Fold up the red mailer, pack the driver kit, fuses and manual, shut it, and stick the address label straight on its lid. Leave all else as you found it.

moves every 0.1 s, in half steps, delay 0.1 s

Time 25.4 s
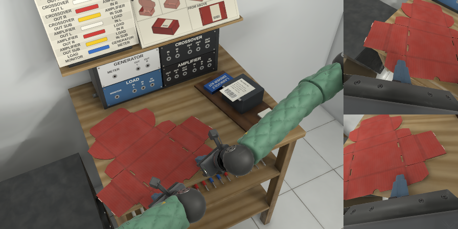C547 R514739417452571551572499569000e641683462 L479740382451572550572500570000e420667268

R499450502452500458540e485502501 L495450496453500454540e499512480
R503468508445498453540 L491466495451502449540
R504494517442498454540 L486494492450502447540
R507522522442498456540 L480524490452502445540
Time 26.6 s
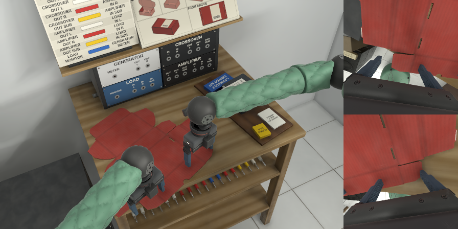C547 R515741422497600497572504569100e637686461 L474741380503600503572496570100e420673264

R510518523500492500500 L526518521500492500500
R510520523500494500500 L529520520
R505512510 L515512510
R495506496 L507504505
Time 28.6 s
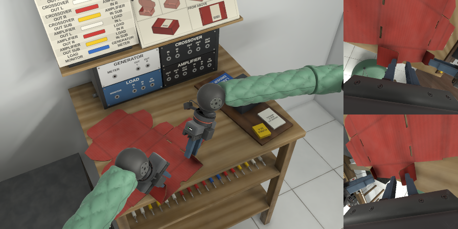C547 R507734416468588466561547564020e649692460 L488734393533588533561453564019e421683258

R490534488 L510534508
R494534493 L507528505
R497528497500500500506 L505520504500500500508e503512510
R501502498506504507500e504500500 L502498501506494507500e497496501
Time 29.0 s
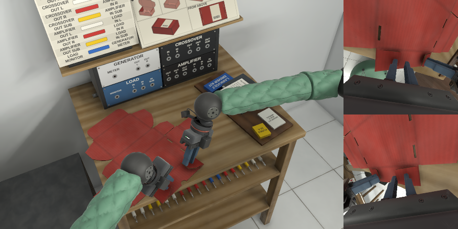C547 R505741414468588466561547564020e646696459 L490741395533588533561453564019e422688261

R504476501516512515500 L499478497516488515500
R514466509529518520500 L489470485520484527500
R520460516541520522505 L483460476521480540505
R524468520551520517500 L480468473519480552500
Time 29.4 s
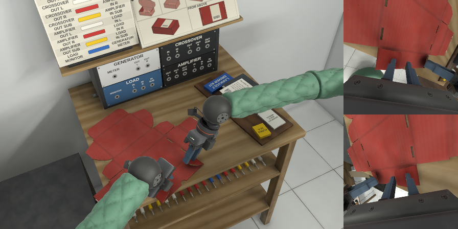C547 R507737415456588482562544565032e651694459 L488737394517588544562456565032e421685258

R523480519561518513500 L479480477513480563500
R524500516565510508500 L481502478507490567500
R529518509569500505494 L486518475504500568494e507490550
R529528507561502504500 L487526472502498561500e509498549
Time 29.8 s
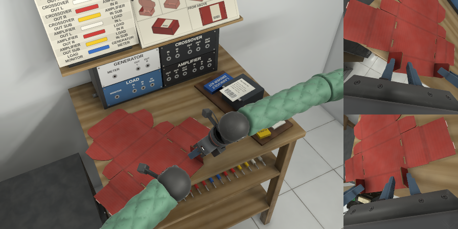C547 R512735419448581525565519573032e654692459 L484735389473582551570480568032e421680262

R525524507546510503472 L488524474502488546468
R515516506527512502500 L492516482503488527500
L498508493500494511500
R499506497
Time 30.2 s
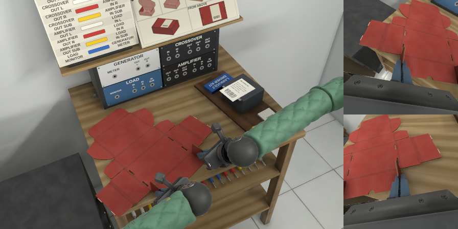C547 R516738421447569550569500573002e653696458 L482738385448569550569499572002e422681270

L503510499
R499506497498502499500
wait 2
R497498501487502489500 L497500501488502487500
R493488506475502476500e470466512 L494488504475502476500
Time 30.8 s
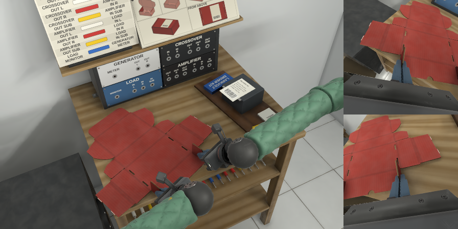C547 R516738421447569550569500573002e653697458 L482738385447569549568500573002e422681271

R488478510463502462500 L488480508463500462500
R484476513454502452500 L485476511454500452500e497464507
R484478515446502445500 L484478513448500446500
R481480516442502439500 L484480515443500442500
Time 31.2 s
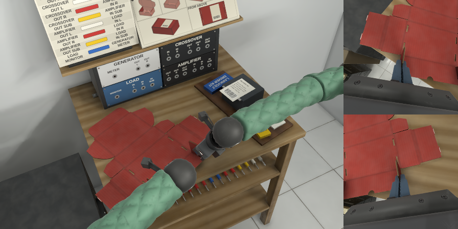C547 R514736423467589531569500573002e645689461 L479736387467589530569501573002e421675271

R478486519441502437500 L480488518440500439500
R477492521437502435500 L477492521439500436500
R478500519437502435500e381486491 L478500519439500436500
R478506517436500437500e375454491 L480504518438500438500e537536589
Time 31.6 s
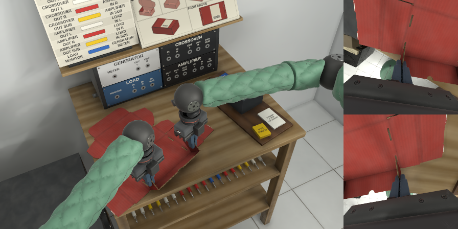C547 R510733428510599491569500572002e627686461 L475733391511599489569500573002e424676279

R481512516446500445500e383442487 L484508515445500447500e536510591
R484514513455500455500e391450482 L487510512455500455500e533486583
R490512509471502470500e419472482 L493508508470500472500e526482561
R494508504483502483500e444488485 L496504505484500485500e520490544
